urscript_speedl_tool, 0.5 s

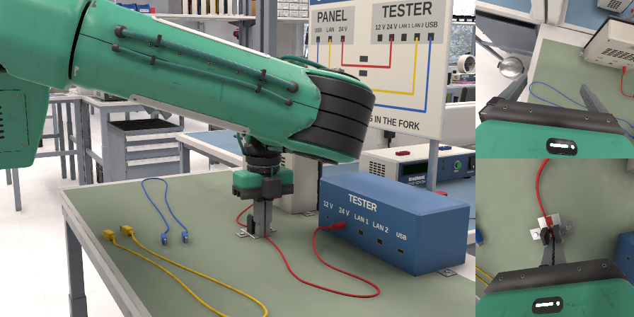R 48 353 985, 0 100 -1, 91 1 41, 2. L -210 164 1369, 53 79 30, 49 1 -87, 110. Base. Camera 368, 0 21 98, 100 0 0

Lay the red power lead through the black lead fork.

speedl(in_tool([-0.005, 0.001, -0.049, 0.00, 0.00, 0.00]), a=5) # right
rq_move(190) # right
speedl(in_tool([-0.035, 0.084, 0.012, -0.25, 0.00, 0.32]), a=5) # left
rq_move(177) # left
set_base([0.000, 0.000, 0.000])
